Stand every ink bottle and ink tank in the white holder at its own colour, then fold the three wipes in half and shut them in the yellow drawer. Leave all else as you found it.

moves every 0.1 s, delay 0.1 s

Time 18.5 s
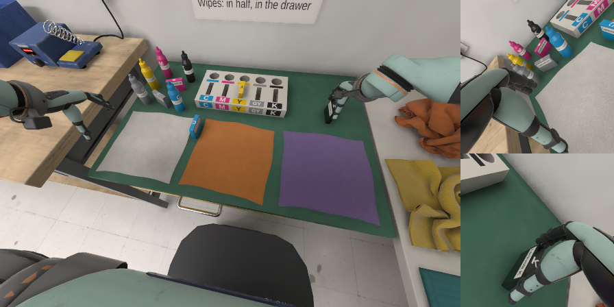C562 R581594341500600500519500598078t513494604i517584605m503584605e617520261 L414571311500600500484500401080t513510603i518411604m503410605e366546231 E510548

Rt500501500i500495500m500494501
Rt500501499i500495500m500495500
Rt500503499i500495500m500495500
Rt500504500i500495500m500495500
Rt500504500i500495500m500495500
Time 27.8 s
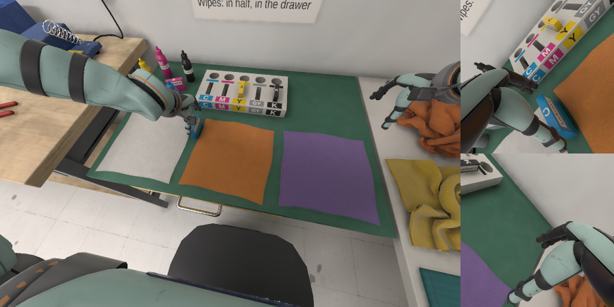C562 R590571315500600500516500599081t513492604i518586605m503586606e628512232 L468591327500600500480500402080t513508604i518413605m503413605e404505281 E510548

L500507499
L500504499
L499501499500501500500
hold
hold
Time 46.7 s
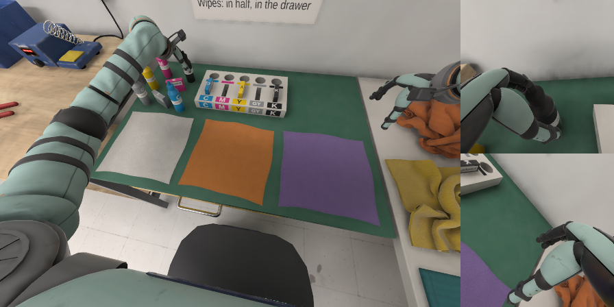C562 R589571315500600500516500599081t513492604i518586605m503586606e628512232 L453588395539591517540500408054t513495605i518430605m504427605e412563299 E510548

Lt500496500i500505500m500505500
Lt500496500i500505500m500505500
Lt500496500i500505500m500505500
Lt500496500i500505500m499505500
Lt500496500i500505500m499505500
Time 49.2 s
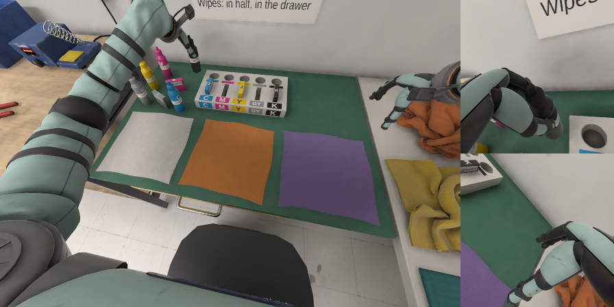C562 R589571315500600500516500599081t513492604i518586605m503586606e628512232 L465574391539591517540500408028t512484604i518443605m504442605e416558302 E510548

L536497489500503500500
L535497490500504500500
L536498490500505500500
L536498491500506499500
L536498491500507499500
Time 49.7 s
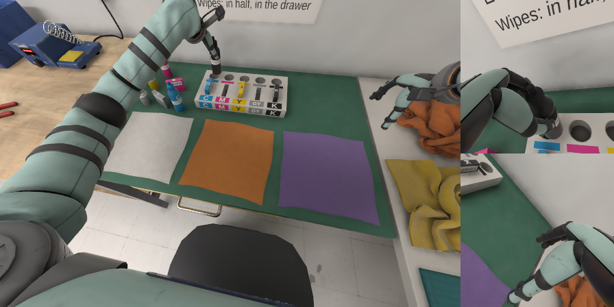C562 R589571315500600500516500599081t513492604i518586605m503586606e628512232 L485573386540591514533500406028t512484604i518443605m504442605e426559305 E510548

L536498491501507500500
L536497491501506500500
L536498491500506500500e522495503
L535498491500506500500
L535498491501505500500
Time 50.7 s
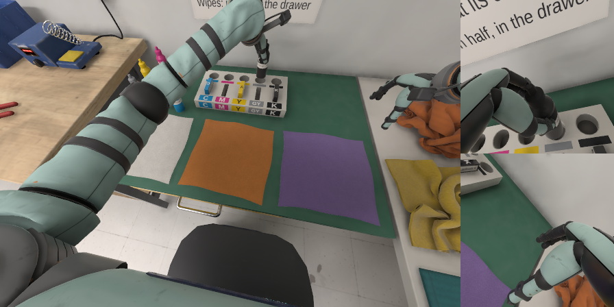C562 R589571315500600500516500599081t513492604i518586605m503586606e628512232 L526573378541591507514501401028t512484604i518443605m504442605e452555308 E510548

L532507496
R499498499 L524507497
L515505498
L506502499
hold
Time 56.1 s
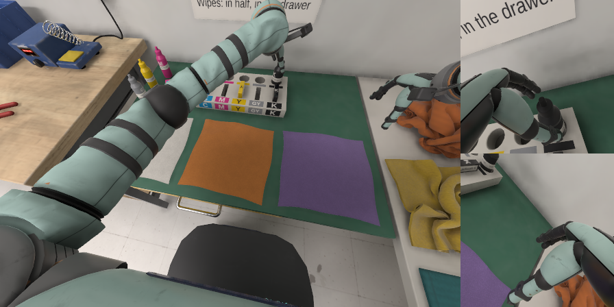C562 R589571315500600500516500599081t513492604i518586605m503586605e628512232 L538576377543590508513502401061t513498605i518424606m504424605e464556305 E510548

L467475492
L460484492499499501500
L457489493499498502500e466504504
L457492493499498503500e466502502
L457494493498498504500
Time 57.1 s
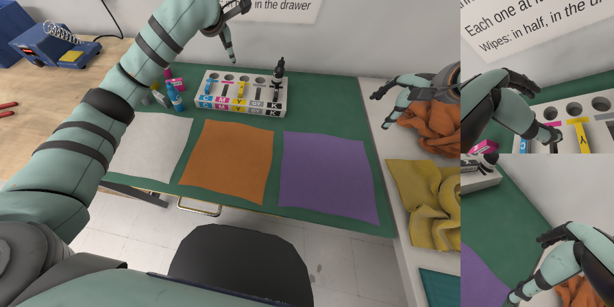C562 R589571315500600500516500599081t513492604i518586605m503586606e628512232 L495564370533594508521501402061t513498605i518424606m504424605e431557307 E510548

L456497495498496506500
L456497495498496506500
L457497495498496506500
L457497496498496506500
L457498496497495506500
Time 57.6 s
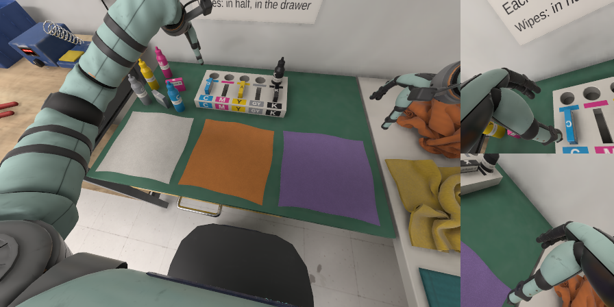C562 R589571315500600500516500599081t513492604i518586605m503586606e628512232 L471563368522597507528501404061t513498605i518424606m504424605e415555303 E510548

L457499495497495505500
L457498495498495505500
L457499495498495506500
L457500494497494506500
L458500494497494506500
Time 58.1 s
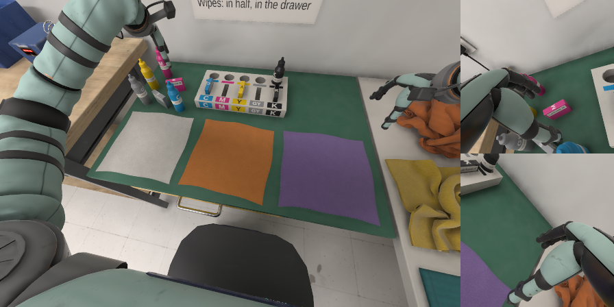C562 R589571315500600500516500599081t513492604i518586605m503586606e628512232 L447563365512599504537500407061t513498605i518424606m504424605e401552296 E510548

L458501495498494506500
L458502496498494506500e486499489
L458504497497494505500e488501489
L460509500498496504500
L463516502500498503500
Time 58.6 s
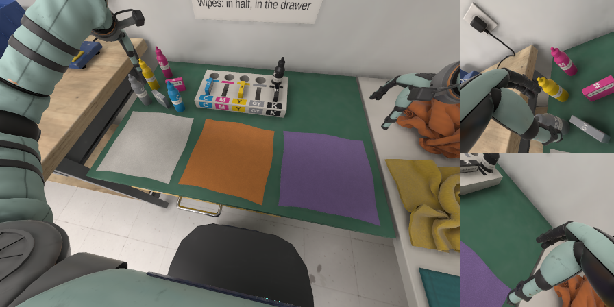C562 R589571315500600500516500599081t513492604i518586605m503586606e628512232 L423566363502600500547499412061t513498605i518424606m504424605e391550288 E510548

L473527502500499501500
L484534501
L493530500
L498521499
L501511499
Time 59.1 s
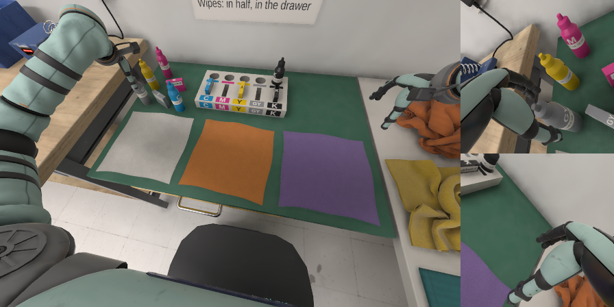C562 R590571315500600500516500599081t513492604i518586605m503586606e628512232 L413581364500600500548499412061t513498605i518424606m504424605e386556282 E510548

hold
hold
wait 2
L500501498
L500504498
L500506498
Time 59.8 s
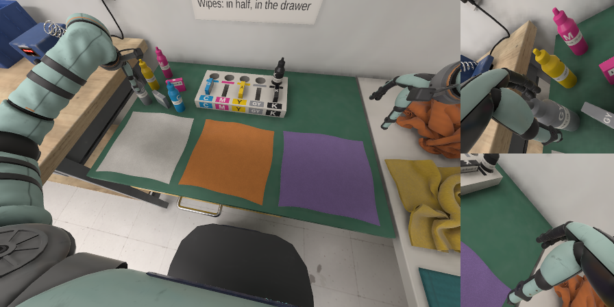C562 R590571315500600500516500599081t513492604i518586605m503586606e628512232 L413584364500600500548500412061t513498605i518424606m504424605e386558281 E510548

L500507499
L500506499
L500504498
hold
hold
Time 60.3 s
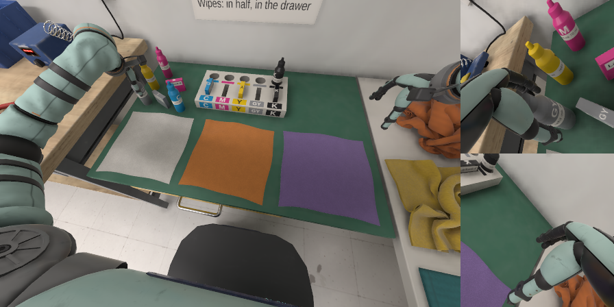C562 R590571315500600500516500599081t513492604i518586605m503586606e628512232 L413588364500600500548500412061t513498605i518424606m504424605e386559280 E510548

hold
Lt500496500i500502499m500505500
hold
Lt500496500i500503500m500505500
Lt500496500i500505500m500505500
Lt500496500i500506500m500505500
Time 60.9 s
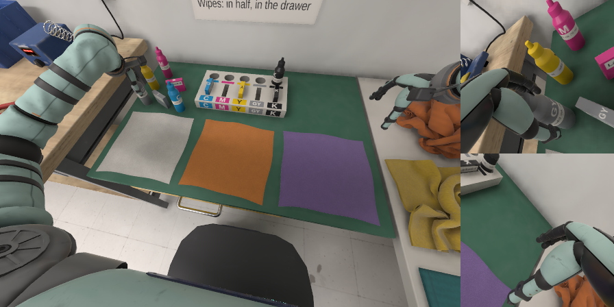C562 R590571315500600500516500599081t513492604i518586605m503586606e628512232 L413588364500600500548500412055t513495605i518426605m504428605e386559280 E510548

Lt500496500m500505500
Lt500496500i500505500m500505500
Lt500496500i500505500m500505500
Lt500496500i500505500m500505500
Lt500496500i500505500m500505500
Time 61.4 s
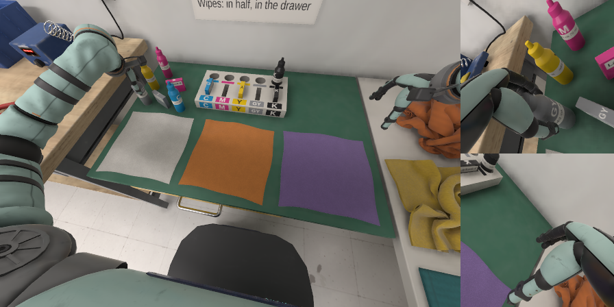C562 R590571315500600500516500599081t513492604i518586605m503586606e628512232 L413588364500600500548500412041t513489605i518435605m504436605e386559280 E510548

Lt500496500i500505500m500505500
Lt500496500i500505500m500505500
Lt500495500i500505500m500505500
Lt500500499i500505500m500501500
Lt500495499i500502499m500501499
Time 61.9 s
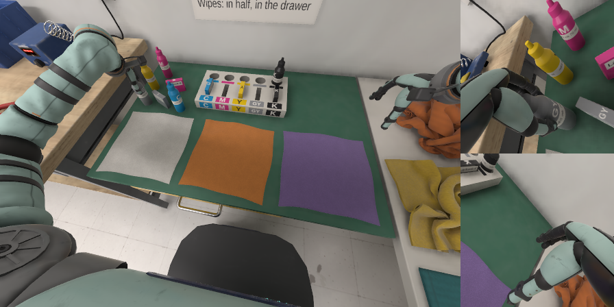C562 R590571315500600500516500599081t513492604i518586605m503586605e628512232 L413588364500600500548500412031t513485605i518441605m504442606e386559280 E510548

Lt501487497i499506498m500503498
Lt501481496i499508497m500505498
Lt501486498i499507499m500504499
L500498499i500508499m500505499
hold
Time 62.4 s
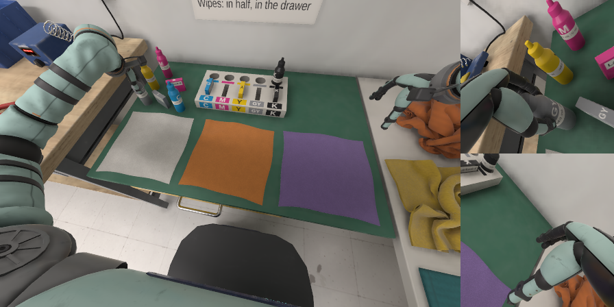C562 R590571315500600500516500599081t513492604i518586605m503586605e628512232 L413588364500600500548500412029t513483604i517441605m503442605e386559280 E510548

Li500509498
hold
hold
L500488499
L501476499
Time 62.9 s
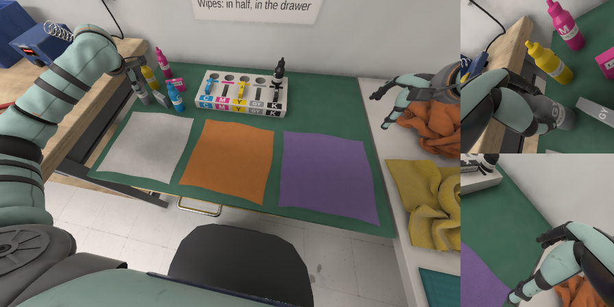C562 R590571315500600500516500599081t513492604i518586605m503586606e628512232 L413587364500600500548500412029t513484604i518442605m503442605e386559280 E510548

L505466500
L510461502t500486497
L519465505t500484496i499510497m500506498
L529472507t501482496i499511497
L536484509500503500500t501481496m501507498
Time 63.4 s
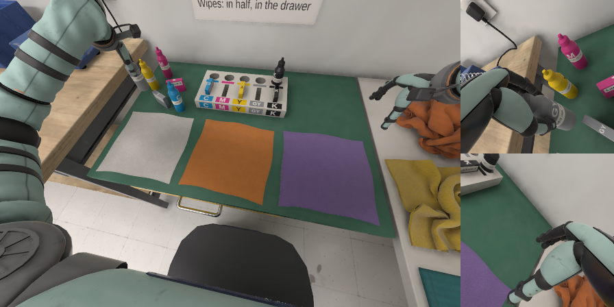C562 R590571316500600500516500599081t513492604i518586605m503586606e628512232 L419570366500600500548500413029t512484604i518442605m503443605e390552286 E510548

L539494510500507500500
L540498509501510500500
L541498508501513500500
L540498508501515500500
L539498507501516499500
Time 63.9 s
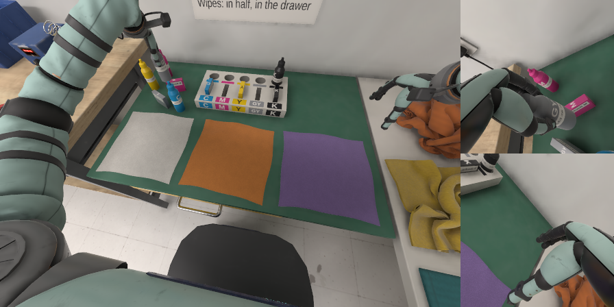C562 R589571315500600500516500599081t513492604i518586605m503586606e628512232 L441568372500600500532500405028t513483605i518442605m504442605e402552296 E510548

L540498507501516499500
L541498506501515499500
L541499504500514500500
L541499503500513500500
L541498503501512499500
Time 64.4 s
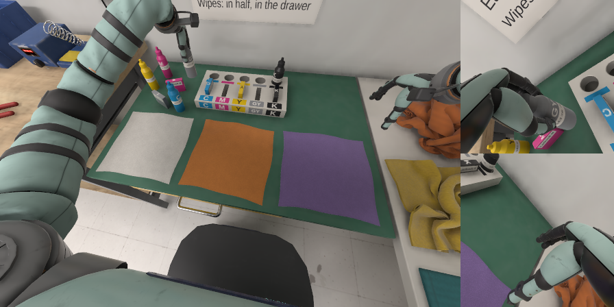C562 R589571315500600500516500599081t513492604i518586605m503586606e628512232 L464568376500600500504500400028t513483605i518442605m504442605e415554303 E510548

L541499502501512499500
L541500501500513500500
L541500500500513500500
L541501499501512499500
L541501499501511499500
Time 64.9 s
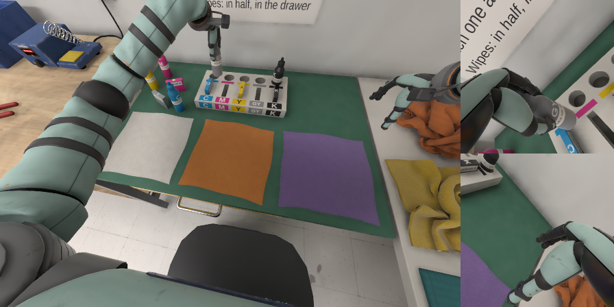C562 R589571315500600500516500599081t513492604i518586605m503586606e628512232 L485569378500600500482500402028t513483605i518442605m504442605e430553308 E510548

L541502500500510500500
L540502500500508500500
L540503500501506499500
L540504500501504499500
L538509501
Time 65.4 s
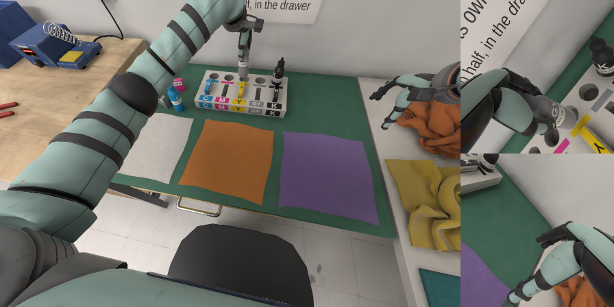C562 R589571315500600500516500599081t513492604i518586605m503586606e628512232 L510571379500600500465500406028t513483605i518442605m504442605e448551309 E510548

L535513502
L526512501
L515508500
L505503499
L500500499
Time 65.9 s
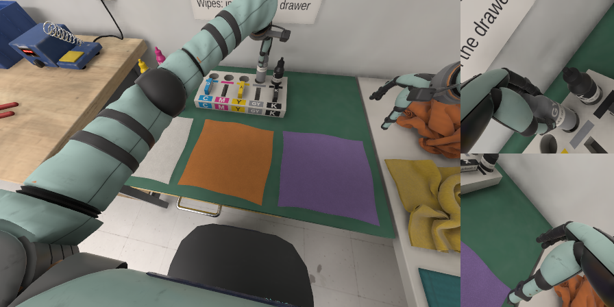C562 R589571315500600500516500599081t513492604i518586605m503586606e628512232 L525578381500600500464501407028t513483605i518442605m504442605e464548306 E510548

hold
L498498498
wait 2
L497500498499500501500
L496501497
L497502497
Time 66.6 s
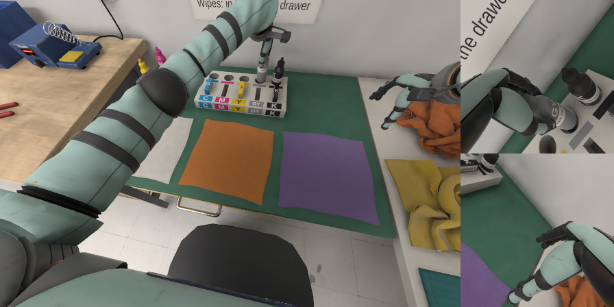C562 R589571315500600500516500599081t513492604i518586605m503586606e628512232 L525578381500600500464500407028t513483605i518442605m504442605e466547306 E510548

L498503498
L498503498
L498503498
L498503498
L498503498
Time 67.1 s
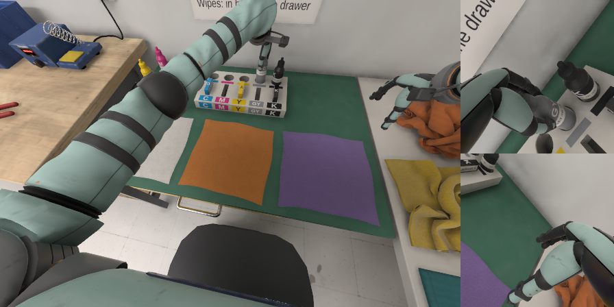C562 R589571315500600500516500599081t513492604i518586605m503586606e628512232 L525581381500600500464500407028t513483605i518442605m504442605e465549306 E510548

L499503498
L499504498
L498504498
L498503498
L498503498
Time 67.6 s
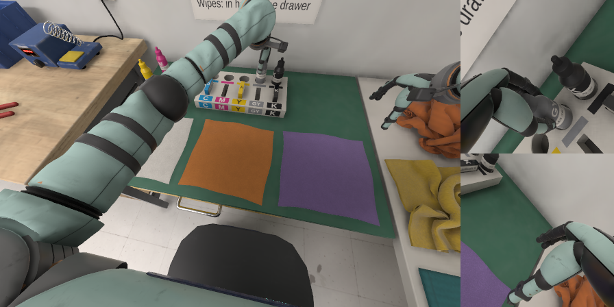C562 R589571315500600500516500599081t513492604i518586605m503586606e628512232 L525584380500600500464500407028t513483605i518442605m504442605e465551306 E510548

L499503498t502481495m500507497
L499503498
L498502498
L498501498
hold
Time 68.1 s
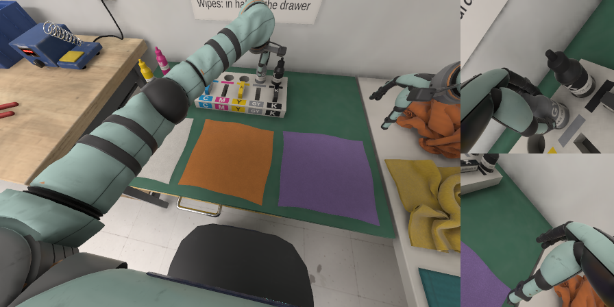C562 R589571315500600500516500599081t513492604i518586605m503586606e628512232 L525586381500600500464500407028t513483604i518442605m503443605e465552306 E510548

hold
L499498499
hold
hold
hold
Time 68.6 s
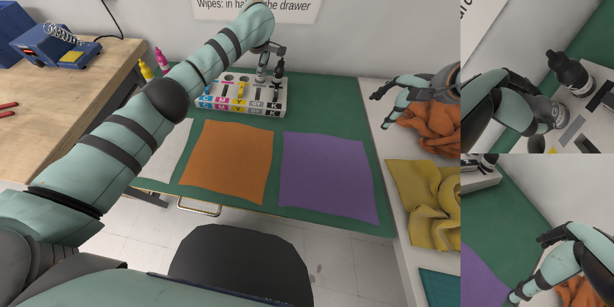C562 R589571315500600500516500599081t513492604i518586605m503586606e628512232 L525586381500600500464500407028t513483604i518442605m503443605e465552306 E510548

L498499498t501483496i500510497m500506498
Lt500492499i500505499m500503499
Lt500501500i500499500m500499500
Lt500501500
Lt500501500i500498500m500498500
Lt500502500i500498500m500498500
Lt500503500i500496500m500496500
Lt500509500i500490500m500489500
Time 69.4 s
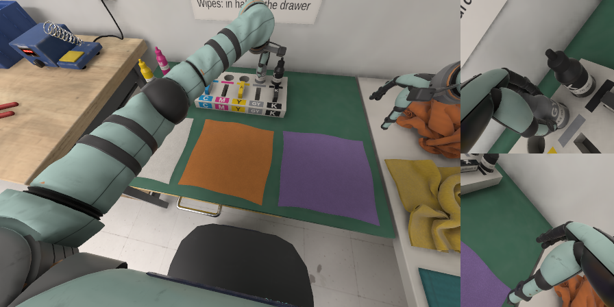C562 R589571315500600500516500599081t513492604i518586605m503586605e628512232 L525587381500600500464500407034t513486605i518439605m503440605e465552306 E510548

Lt500513500i500486500m500485500
Lt500510500i500488500m500487500
hold
Lt500501500i500497500
hold
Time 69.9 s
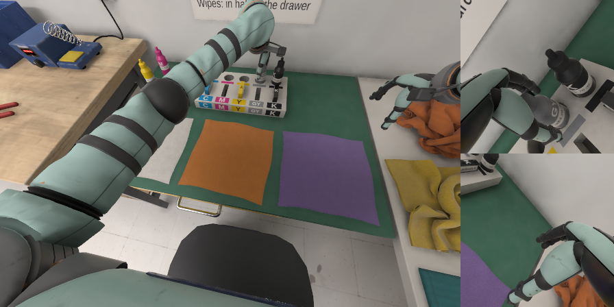C562 R589571315500600500516500599081t513492604i518586605m503586606e628512232 L525587381500600500464500407061t513498605i518424605m503424605e465552306 E510548

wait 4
L499491498
L499480498
L495469497
L490462497
L479465497
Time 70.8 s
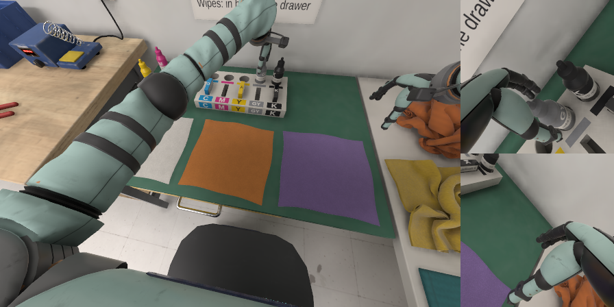C562 R589571315500600500516500599081t513492604i518586605m503586606e628512232 L525581380500600500464500407061t513498605i518424605m503424605e464549306 E510548

L468474497500499500500
L460484498500496500500
L456490500500494500500
L455493501499492500500
L455495501499490500500
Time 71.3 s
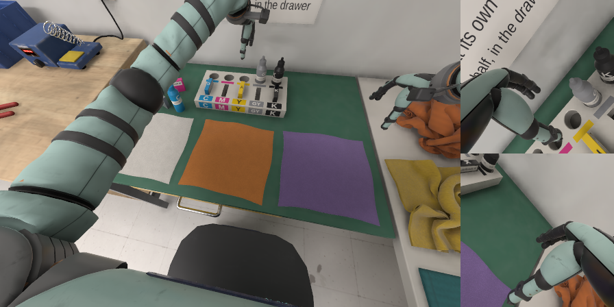C562 R589571315500600500516500599081t513492604i518586605m503586606e628512232 L507567380500600501469501405061t513498605i518424605m503424605e450549309 E510548

L455496501500490500500e471502500
L455496502500490501500
L455496502500489500500
L456498502499489500500
L456498502499489500500
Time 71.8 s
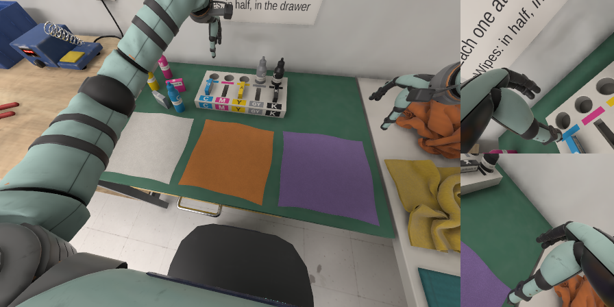C562 R589571315500600500516500599081t513492604i518586605m503586606e628512232 L483565381500600500488500401061t513498605i518424605m503424605e433552308 E510548

L456498502500489500500
L455498501500490501500
L455498501500490501500
L456499500500489500500
L456499500500489500500
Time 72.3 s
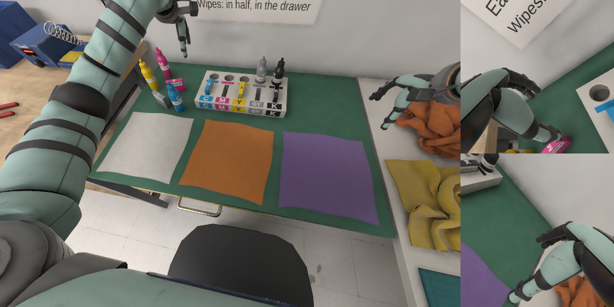C562 R589571315500600500516500599081t513492604i518586605m503586606e628512232 L459565383500600500508500400061t513498605i518424605m503424605e419552305 E510548

L456499501500489500500
L456500500500489500500
L457501500500489501500
L457502501500490501500
L458505503500494500500
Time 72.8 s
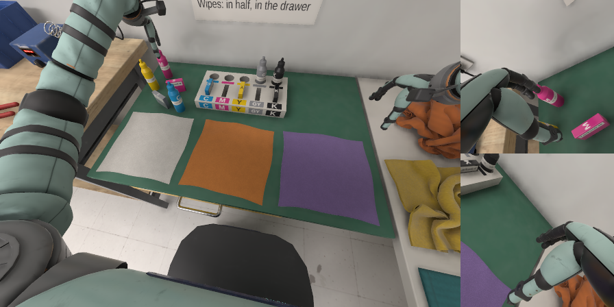C562 R590571315500600500516500599081t513492604i518586605m503586606e628512232 L434566383500600500529500404061t513498605i518424605m503424605e409552300 E510548

L461512504500497500500
L471522504
L482533503
L491531502
L498522500
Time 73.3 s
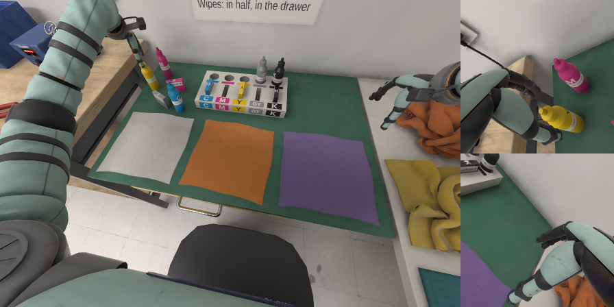C562 R590571316500600500516500599081t513492604i518586605m503586606e628512232 L416577386500600499535499406061t513498605i518424605m503424605e402556296 E510548

L501511498
L501503498
hold
hold
L500501499500499500500
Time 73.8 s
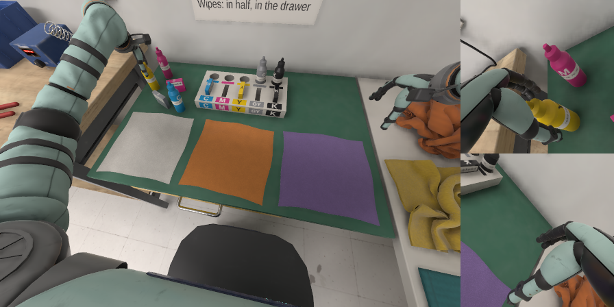C562 R590571315500600500516500599081t513492604i518586605m503586606e628512232 L416584386500600500535500406061t513498605i518424605m503424605e402559295 E510548

L500504499
L500506498
L500508498
L500506498501500500500
L500503498
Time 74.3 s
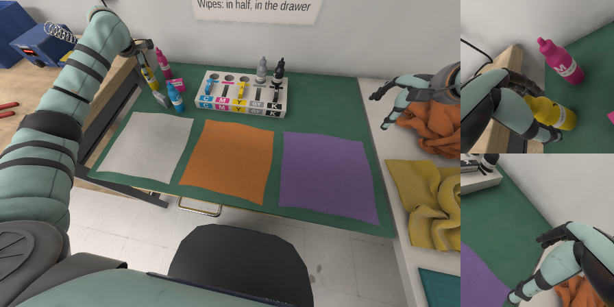C562 R590571315500600500516500599081t513492604i518586605m503586606e628512232 L416587386500600500536500407061t513498605i518424605m503424605e402560294 E510548

hold
L500499499
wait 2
Lt500498500i500502500m500503500
Lt500496500i500504500m500505500
Li500504500
Lt500496500i500504500m500505500
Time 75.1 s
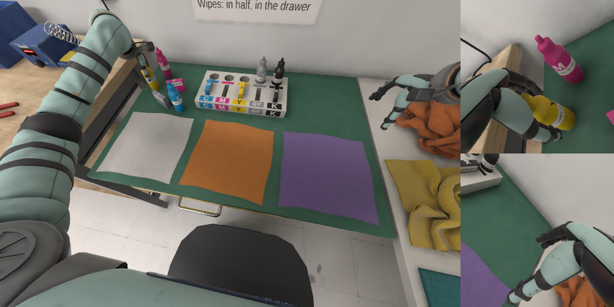C562 R590571316500600500516500599081t513492604i518586605m503586606e628512232 L416588386500600500536500407059t513497605i518425605m503425605e402561294 E510548

Lt500496500i500504500m500505500
Li500505500m500505500
Lt500496500i500505500m500505500
Lt500496500i500505500m500505500
Lt500496500i500505500m500505500
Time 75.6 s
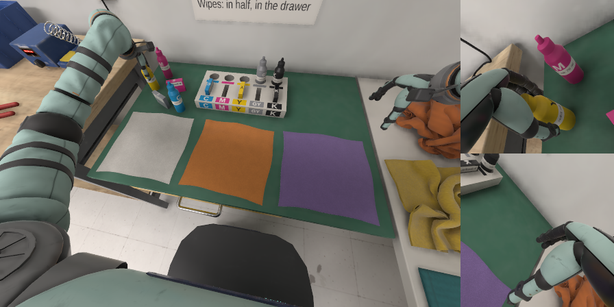C562 R590571316500600500516500599081t513492604i518586605m503586606e628512232 L416588386500600500536500407046t513491605i518432605m503433605e402561294 E510548

Lt500496500i500505500m500505500
Lt500496500i500505500m500505500
Lt500496500i500506500m500505500
Lt500496500i500506500m500505500
Lt500498500i500506500m500501500
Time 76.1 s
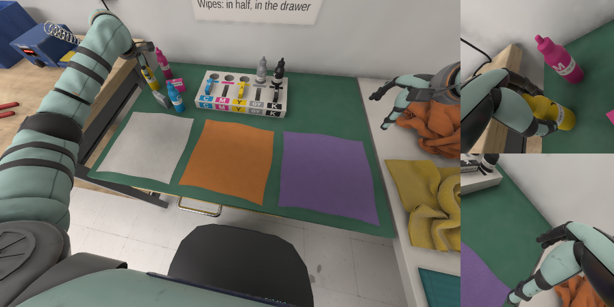C562 R590571316500600500516500599081t513492604i518586605m503586605e628512232 L416588386500600500536500407034t513486605i518438605m503440605e402561294 E510548

Lt500496499i500502499m500501499
Lt500489498i500506498m500503499
Lt501481496i499510497m500505498
Lt502480495i499512497m500506498
Lt502480495i499513497m501507498
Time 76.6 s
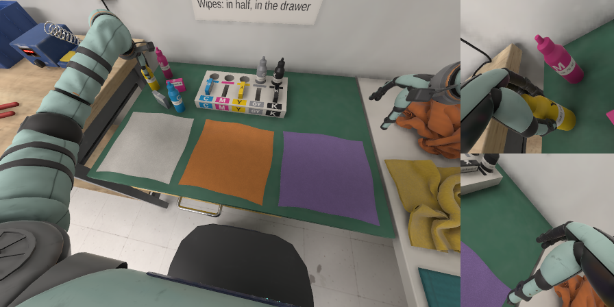C562 R590571315500600500516500599081t513492604i518586605m503586606e628512232 L416588386500600500536500407029t513484604i518442605m503442605e402561294 E510548

Lm501508498
hold
Li500513496
hold
L500497499
